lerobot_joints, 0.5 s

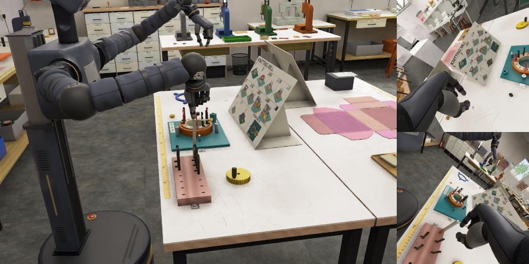R joints 98 59 -87 84 131 -80 -63, 524 -261 214, 0 10 -100, 1 100 10, 4, tips 15 33 124, 15 61 126, 6 43 74, -10 40 66, -21 39 59. L joints 103 68 -71 90 96 -84 -1, 546 376 317, 0 0 -100, -91 42 0, 5, tips 16 -32 124, 16 -61 125, 6 -44 74, -9 -40 65, -21 -39 59. Torso joints 634. Base. Camera 597 -1322 629, -5 91 -41, 100 4 -3
{"right_j1.pos": 98.3, "right_j2.pos": 59.2, "right_j3.pos": -87.2, "right_j4.pos": 84.4, "right_j5.pos": 131.2, "right_j6.pos": -80.5, "right_j7.pos": -63.5, "right_grip.pos": 5, "right_thumb_x.pos": 14.7, "right_thumb_y.pos": 32.8, "right_thumb_z.pos": 124.2, "right_index_x.pos": 15.4, "right_index_y.pos": 61.3, "right_index_z.pos": 125.5, "right_middle_x.pos": 6.4, "right_middle_y.pos": 43.1, "right_middle_z.pos": 73.8, "right_ring_x.pos": -9.6, "right_ring_y.pos": 39.8, "right_ring_z.pos": 65.6, "right_little_x.pos": -21.3, "right_little_y.pos": 39.1, "right_little_z.pos": 59.5, "left_j1.pos": 102.9, "left_j2.pos": 68.0, "left_j3.pos": -71.3, "left_j4.pos": 89.9, "left_j5.pos": 95.9, "left_j6.pos": -83.5, "left_j7.pos": -0.5, "left_grip.pos": 6, "left_thumb_x.pos": 15.6, "left_thumb_y.pos": -32.0, "left_thumb_z.pos": 124.0, "left_index_x.pos": 15.8, "left_index_y.pos": -61.0, "left_index_z.pos": 125.4, "left_middle_x.pos": 5.8, "left_middle_y.pos": -43.6, "left_middle_z.pos": 74.2, "left_ring_x.pos": -9.4, "left_ring_y.pos": -39.8, "left_ring_z.pos": 65.4, "left_little_x.pos": -21.4, "left_little_y.pos": -38.7, "left_little_z.pos": 59.3, "t1.pos": 633.8, "forward.pos": 0.0, "left.pos": 0.0, "turn_left.pos": 0.0}

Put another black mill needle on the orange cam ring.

{"right_j1.pos": 86.5, "right_j2.pos": 59.4, "right_j3.pos": -86.8, "right_j4.pos": 72.2, "right_j5.pos": 129.9, "right_j6.pos": -84.2, "right_j7.pos": -83.9, "right_grip.pos": 5, "right_thumb_x.pos": 14.8, "right_thumb_y.pos": 32.6, "right_thumb_z.pos": 124.2, "right_index_x.pos": 15.2, "right_index_y.pos": 60.4, "right_index_z.pos": 125.6, "right_middle_x.pos": 6.4, "right_middle_y.pos": 43.2, "right_middle_z.pos": 74.0, "right_ring_x.pos": -9.7, "right_ring_y.pos": 40.3, "right_ring_z.pos": 64.8, "right_little_x.pos": -20.7, "right_little_y.pos": 39.2, "right_little_z.pos": 59.0, "left_j1.pos": 103.0, "left_j2.pos": 68.0, "left_j3.pos": -71.2, "left_j4.pos": 89.9, "left_j5.pos": 95.9, "left_j6.pos": -83.6, "left_j7.pos": -0.6, "left_grip.pos": 5, "left_thumb_x.pos": 15.5, "left_thumb_y.pos": -31.9, "left_thumb_z.pos": 124.0, "left_index_x.pos": 15.6, "left_index_y.pos": -61.1, "left_index_z.pos": 124.8, "left_middle_x.pos": 5.7, "left_middle_y.pos": -43.7, "left_middle_z.pos": 74.3, "left_ring_x.pos": -9.4, "left_ring_y.pos": -39.8, "left_ring_z.pos": 65.5, "left_little_x.pos": -20.9, "left_little_y.pos": -38.7, "left_little_z.pos": 59.1, "t1.pos": 633.8, "forward.pos": 0.0, "left.pos": 0.0, "turn_left.pos": 0.0}
